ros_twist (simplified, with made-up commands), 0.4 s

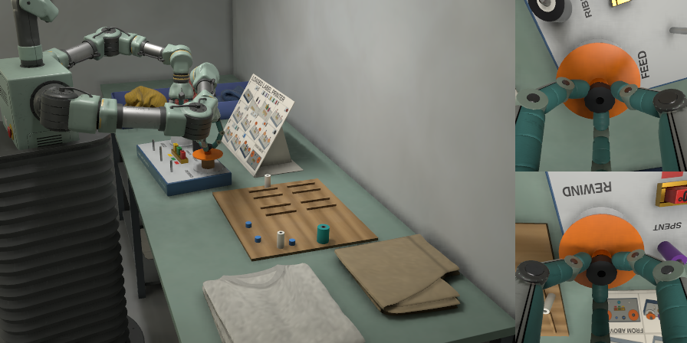R 536 -86 138, 0 0 -100, 66 75 0, 26, tips 0 -20 146, 18 11 146, -19 10 146. L 561 190 139, -7 -6 -100, -99 -14 7, 25, tips 0 20 146, 19 -11 145, -18 -10 146. Base. Camera -271 -1832 866, 46 80 -40, 87 -50 0

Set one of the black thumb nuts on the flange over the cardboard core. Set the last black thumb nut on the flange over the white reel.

right_twist: {linear: {x: 0.000, y: 0.000, z: -0.001}, angular: {x: -0.01, y: 0.00, z: 0.27}}
right_gripper: {position: 0.027}
right_thumb: {thumb_x: 0.000, thumb_y: -0.037, thumb_z: 0.015}
right_index: {index_x: 0.047, index_y: 0.021, index_z: 0.022}
right_middle: {middle_x: -0.042, middle_y: 0.025, middle_z: 0.020}
left_twist: {linear: {x: 0.000, y: -0.002, z: -0.002}, angular: {x: 0.00, y: 0.00, z: 0.28}}
left_gripper: {position: 0.027}
left_thumb: {thumb_x: 0.000, thumb_y: 0.037, thumb_z: 0.015}
left_index: {index_x: 0.046, index_y: -0.026, index_z: 0.024}
left_middle: {middle_x: -0.048, middle_y: -0.024, middle_z: 0.024}
cmd_vel: {linear: {x: 0.000, y: 0.000}, angular: {z: 0.000}}
